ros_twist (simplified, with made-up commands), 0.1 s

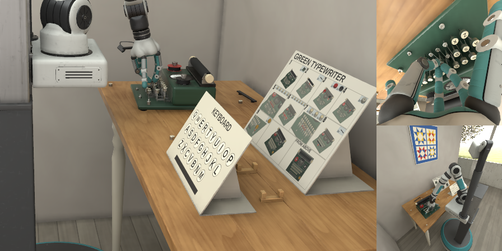R 372 271 78, 26 -2 -97, 96 -7 26, 5, tips 0 -10 147, 112 -36 130, 7 8 147, -7 8 147, -113 -37 129. Base. Camera -42 -1616 580, 27 91 -33, 96 -26 7

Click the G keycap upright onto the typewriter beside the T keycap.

twist: {linear: {x: -0.003, y: 0.004, z: -0.024}, angular: {x: 0.00, y: 0.00, z: 0.00}}
gripper: {position: 0.003}
thumb: {thumb_x: 0.000, thumb_y: 0.000, thumb_z: 0.000}
index: {index_x: 0.000, index_y: 0.000, index_z: 0.000}
middle: {middle_x: 0.000, middle_y: 0.000, middle_z: 0.000}
ring: {ring_x: 0.000, ring_y: 0.000, ring_z: 0.000}
little: {little_x: 0.000, little_y: 0.000, little_z: 0.000}
cmd_vel: {linear: {x: 0.000, y: 0.000}, angular: {z: 0.00}}
